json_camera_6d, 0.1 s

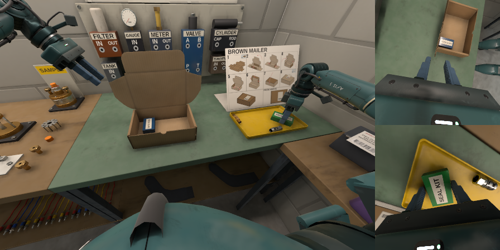R 458 -37 595, 1 74 67, -62 53 -58, 64. L -314 -162 437, 52 54 67, 21 68 -70, 34. Base. Head -13 42. Camera 396, 0 -74 -67
{"right": {"position": [0.458, -0.037, 0.595], "rotation": [0.781, 0.411, -0.471, -0.625, 0.526, -0.577], "gripper": 0.064}, "left": {"position": [-0.314, -0.162, 0.437], "rotation": [0.831, -0.501, -0.242, 0.205, 0.680, -0.704], "gripper": 0.034}, "base": [0.000, 0.000, 0.000], "head": [-0.219, 0.740]}

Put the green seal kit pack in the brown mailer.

{"right": {"position": [0.458, -0.036, 0.596], "rotation": [0.781, 0.413, -0.469, -0.625, 0.527, -0.576], "gripper": 0.064}, "left": {"position": [-0.314, -0.162, 0.437], "rotation": [0.831, -0.501, -0.242, 0.205, 0.680, -0.704], "gripper": 0.034}, "base": [0.000, 0.000, 0.000], "head": [-0.220, 0.740]}
